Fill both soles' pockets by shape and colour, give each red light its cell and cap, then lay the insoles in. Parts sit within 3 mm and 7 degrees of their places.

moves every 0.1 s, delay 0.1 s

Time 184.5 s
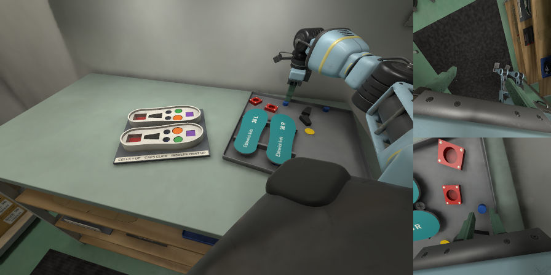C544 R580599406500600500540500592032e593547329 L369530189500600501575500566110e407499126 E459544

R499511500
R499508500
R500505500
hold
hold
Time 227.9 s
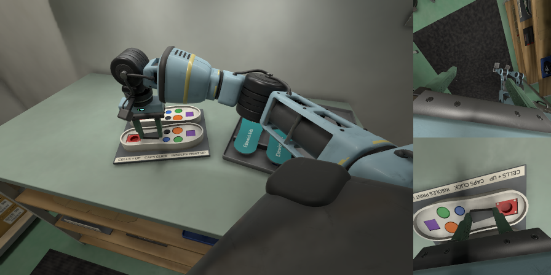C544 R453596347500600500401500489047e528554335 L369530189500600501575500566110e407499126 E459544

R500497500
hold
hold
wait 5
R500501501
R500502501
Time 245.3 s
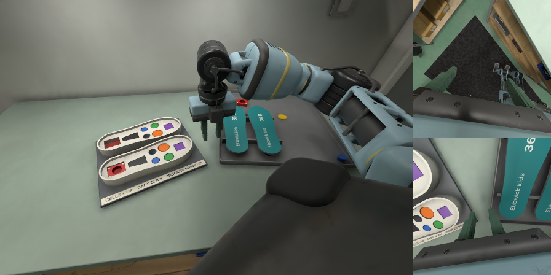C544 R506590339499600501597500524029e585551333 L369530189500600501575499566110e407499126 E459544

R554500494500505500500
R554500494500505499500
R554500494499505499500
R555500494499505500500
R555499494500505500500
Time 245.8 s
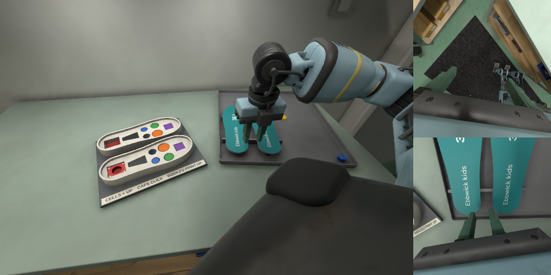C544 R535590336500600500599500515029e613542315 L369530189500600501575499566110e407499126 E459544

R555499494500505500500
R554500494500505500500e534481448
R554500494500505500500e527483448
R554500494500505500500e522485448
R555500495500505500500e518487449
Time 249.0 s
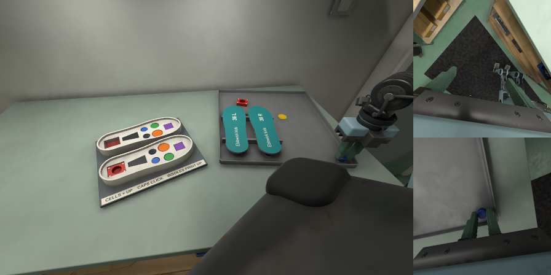C544 R599602331500600500600500495020e636529265 L369529189500600501575500566110e407499126 E459544

R500494500
R499488500
R498480499
R495475500
R487475500500498500500
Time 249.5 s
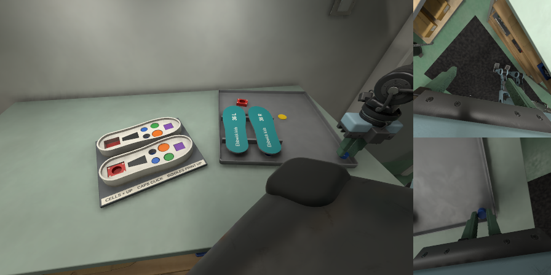C544 R598595331500600500600500495020e636528264 L369530189500600501575500566110e407499126 E459544

R476479500500497500500e499501511
R464487500499496500500e498504522
R455494501499495500500e495505533
R450498501500495500500
R448500501500495500500
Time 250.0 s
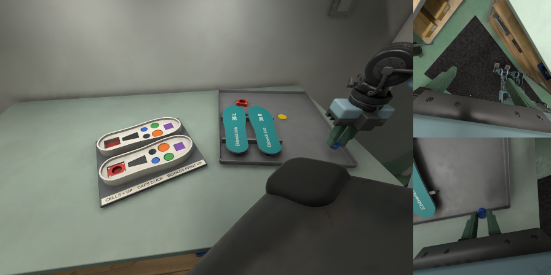C544 R581588331500600500600500502020e633529277 L369530189500600501575500566110e407499126 E459544

R447501500500494500500
R447500500500494500500
R448500500500495500500
R448500501500495501500
R447501501500494500500
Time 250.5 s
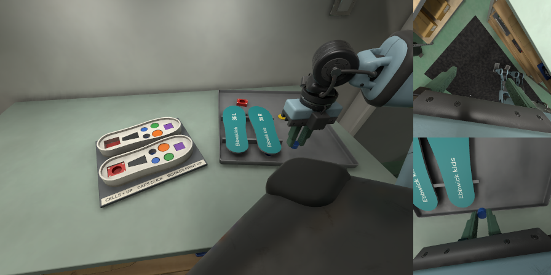C544 R552588331501600500599499512020e622536304 L369530189500600501575500566110e407499126 E459544

R447501501500494500500
R447500501500494500500
R447500500500494500500e452522541
R447500500500494500500
R447500501500494500500
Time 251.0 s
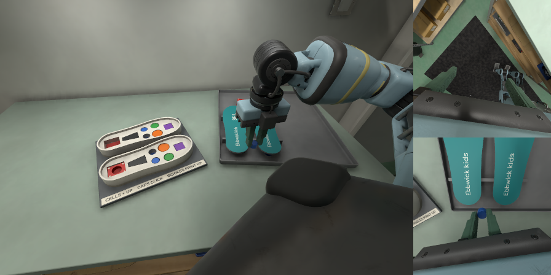C544 R523588331500600500597500523020e596549328 L369530189500600501575500566110e407499126 E459544

R447501501500495501500
R447501500500495501500
R447500500501494500500e446502516
R447500500501494500500e447494512
R447500501500495501500e452487509
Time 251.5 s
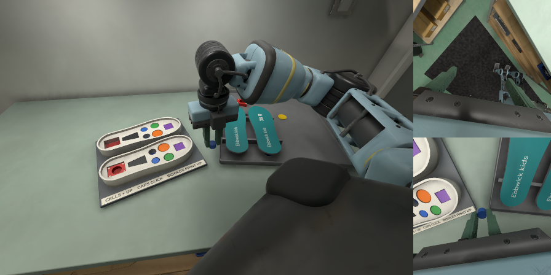C544 R495588331501600500595499533020e566552338 L369530189500600501575500566110e407499126 E459544

R448500501500495501500e451490505
R449499501500494501500e450496501
R450500500500494501500e452497498
R457501500500496500500
R465500500501497500500
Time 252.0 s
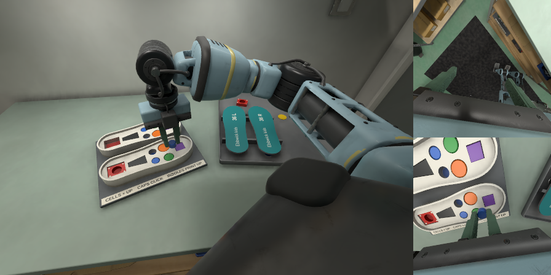C544 R467588331501600500591500542020e541549338 L369530189500600501575500566110e407499126 E459544

R474500501501497501500
R482501501500498501500
R491503500
R497506500
R500509500
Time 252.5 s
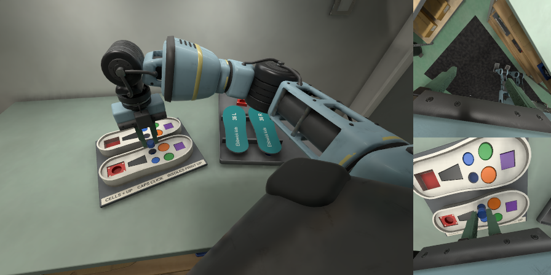C544 R457588331500600500589500545020e533549336 L369529189500600501575500566110e407499126 E459544

R500510500
R500507500
hold
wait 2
R500501500
R500503500
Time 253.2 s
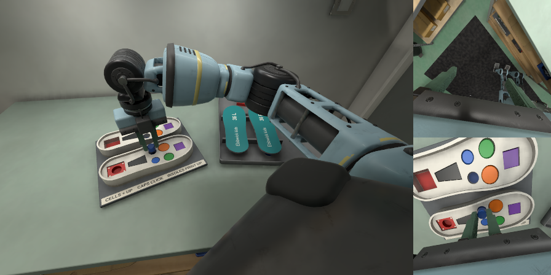C544 R457592331500600500589500545020e533550336 L369529189500600501575500566110e407499126 E459544

R500504500
R500504499
R500504499
R500504500
R500505500
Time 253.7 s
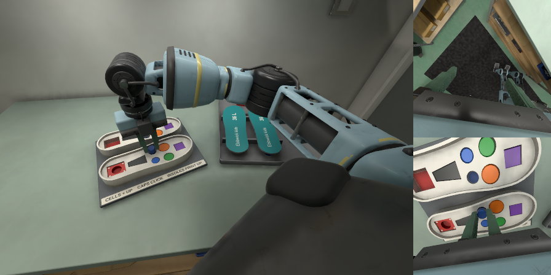C544 R457594330500600500589500545020e533551336 L369529189500600501575500566110e407499126 E459544

R500505500
R500505500
R500505500
R500505500
R500505500
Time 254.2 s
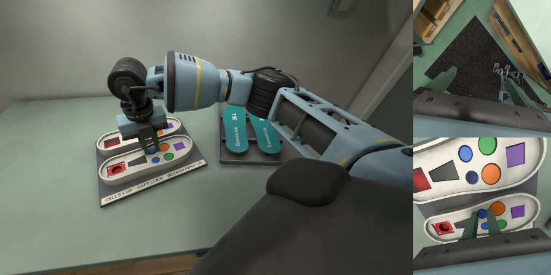C544 R457596331500600500589500545020e534552336 L369529189500600501575500566110e407499126 E459544

hold
R500500500
hold
hold
hold
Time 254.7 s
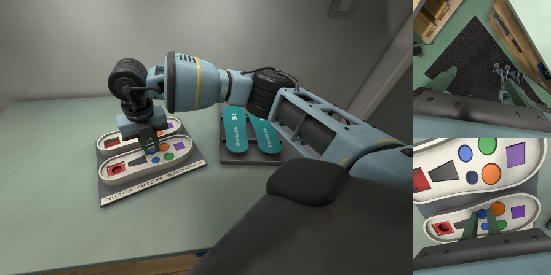C544 R457596331500600500589500545020e534552336 L369529189500600501575500566110e407499126 E459544

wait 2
R500498500
R500496500
R500495500
R500496500
R500497500
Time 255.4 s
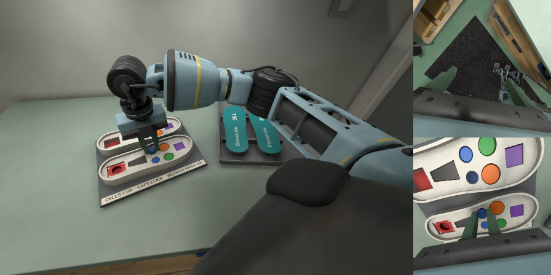C544 R457594331500600500589500545020e534552336 L369529189500600501575500566110e407499126 E459544

R500499500500499500500
hold
hold
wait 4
R500501499
R500502499
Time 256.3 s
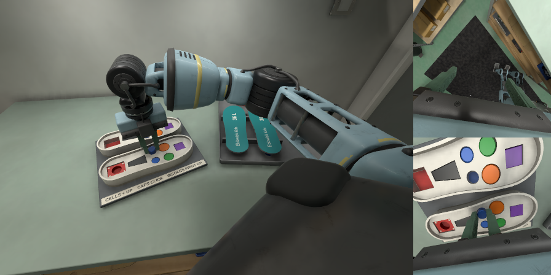C544 R457594330500600500589500546020e533552336 L369529189500600501575500566110e407499126 E459544

R500503500
R500504500
R500505500
R500504500
hold
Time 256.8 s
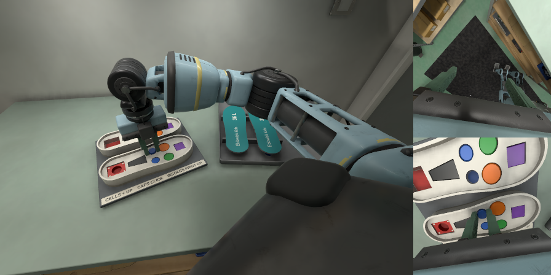C544 R457596330500600500589500546020e534552336 L369529189500600501575500566110e407499126 E459544

hold
R500501500500500500510
R500501500500500500506
hold
hold
R499498499
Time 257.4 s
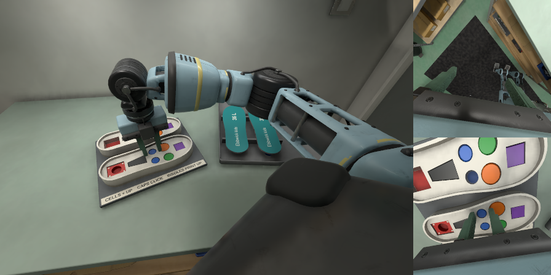C544 R457596330500600500589500546029e534552336 L369529189500600501575500566110e407499126 E459544

R499493499
R501488502500500500522
R505485505500499500500
R511487511500497500500
R518493518500494500500
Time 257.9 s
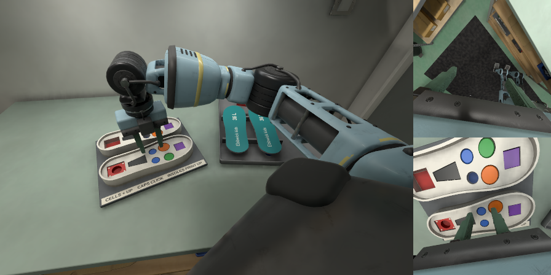C544 R458591332500600500588500547048e536550337 L369529189500600501575500566110e407499126 E459544

R525498525500492500500
R532500531500490500500
R536500535500489500500
R537500537500489500500
R537500537500489500500
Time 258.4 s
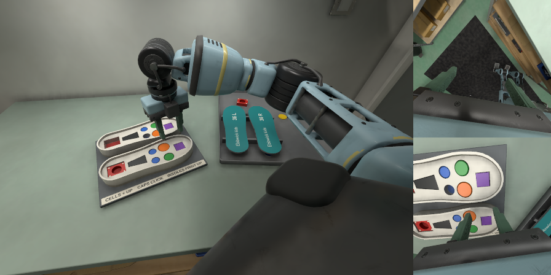C544 R474590347500600500579500561048e552549339 L369529189500600501575499566110e407499126 E459544

R537500537500488500500
R537500537500488500500
R537500537500488500500
R537500537500488500500
R536500537500488500500e520494497
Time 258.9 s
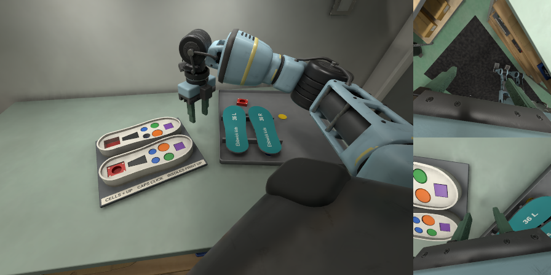C544 R494590368500600500564500577048e566549338 L369529189500600501575499566110e407499126 E459544

R536500537500489500500
R537499537501489500500
R537499537501488500500
R537500538500488500500
R536500537500488500500
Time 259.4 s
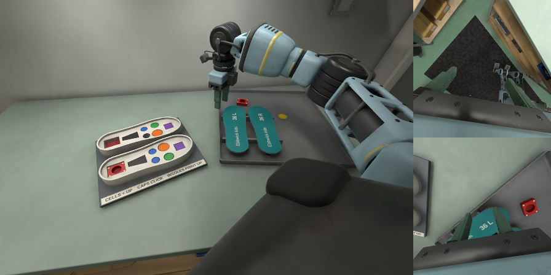C544 R513590388500600500546500589048e571546337 L369529189500600501575500566110e407499126 E459544

R535500535501489500500
R531499532501490500500
R526500527501491500500
R520504521501493500500
R515510515500495500500
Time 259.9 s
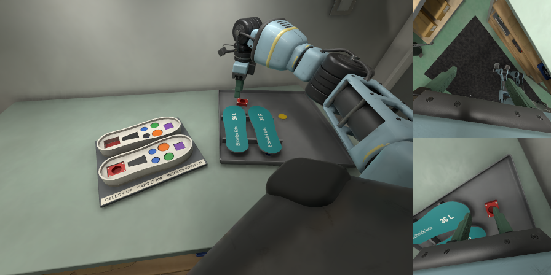C544 R530590405500600500529500596048e568545338 L369529189500600501575500566110e407499126 E459544

R509513509500497500500
R504513504
R501509501
R500504500
hold
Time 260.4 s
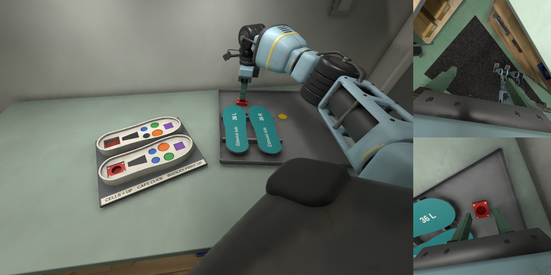C544 R534595408500600500526500597048e567547338 L369529189500600501575500566110e407499126 E459544

hold
hold
hold
R499507498
R499513497
R499515497500501500500
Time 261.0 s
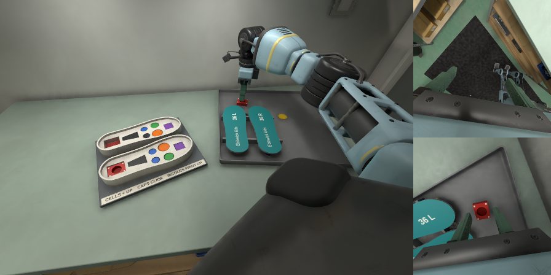C544 R533598407500600500525500597048e568548338 L369529189500600501575500566110e407499126 E459544

R500513499
R500509499
R500505500
R500502500
R500501500500500500482
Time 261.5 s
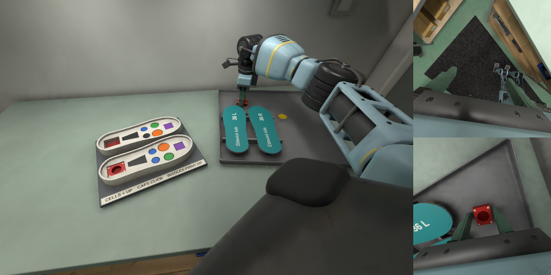C544 R533603407500600500526500596048e569550338 L369529189500600501575500566110e407499126 E459544

hold
hold
hold
R500499500
R500494500
R500487500
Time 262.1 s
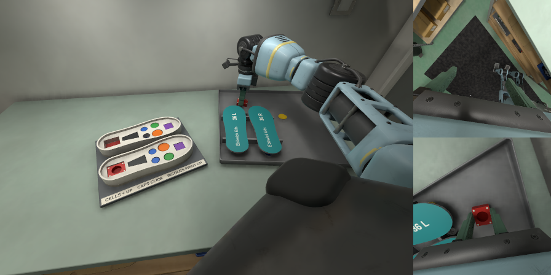C544 R533602407500600500526500596035e569549338 L369529189500600501575500566110e407499126 E459544

R498478499500501500500
R494473496500504499500
R485474491500509499500
R476479485500515500500
R466487479500521500500
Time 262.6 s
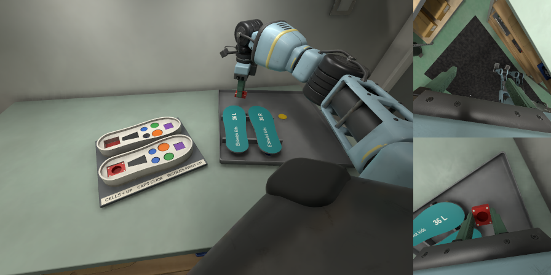C544 R527589403500600501539499592035e568545338 L369529189500600501575500566110e407499126 E459544

R459495475499526500500
R454499472499529500500e488500502
R452500471500530500500
R452500471500530500500
R452501471499531500500
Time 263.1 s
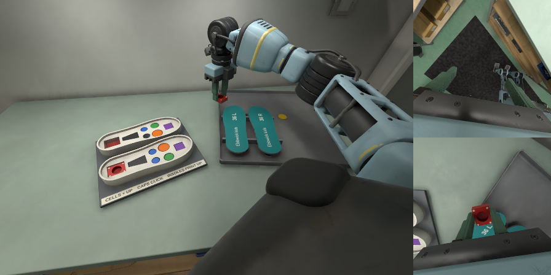C544 R503588388500600501579500561035e562546339 L369529189500600501575500566110e407499126 E459544

R452500472500531500500
R452500472500530500500
R453500471500530500500
R453500471500531500500
R452500472500531500500
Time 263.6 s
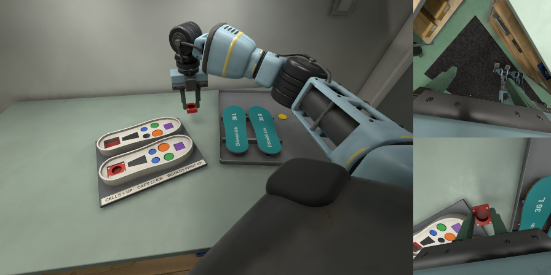C544 R478588373500600500600500509035e546548339 L369529189500600501575500566110e407499126 E459544

R452500472500531500500
R452500472500530500500
R453500472500530500500
R453500471500530500500
R453500471500531500500
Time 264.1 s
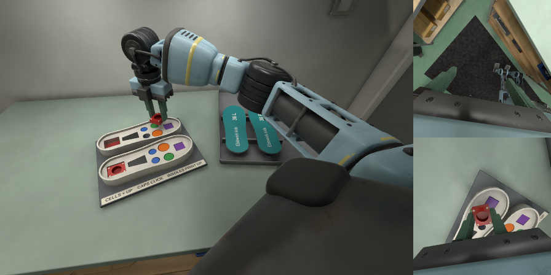C544 R452588357500600500589500454035e525548334 L369529189500600501575500566110e407499126 E459544

R453500472501530500500
R454500473501529500500
R459500476500526500500
R465500480500522501500
R474499485500517501500
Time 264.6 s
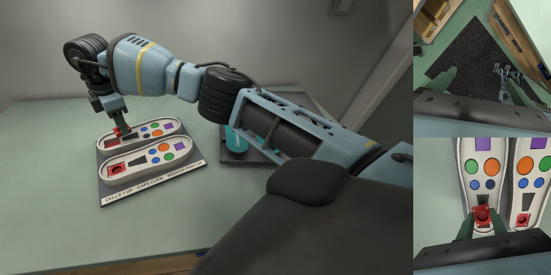C544 R429588343500600500556500417035e503546322 L369529189500600501575500566110e407499126 E459544

R482500489500512500500
R490503494500506500500
R496506498501502500500
R499509500500501500500
R500510500
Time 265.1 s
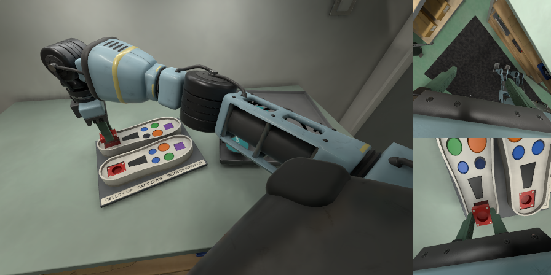C544 R424591340500600500545500411035e497546317 L369529189500600501575500566110e407499126 E459544

R500507500
hold
hold
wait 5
R500502500
R500503500
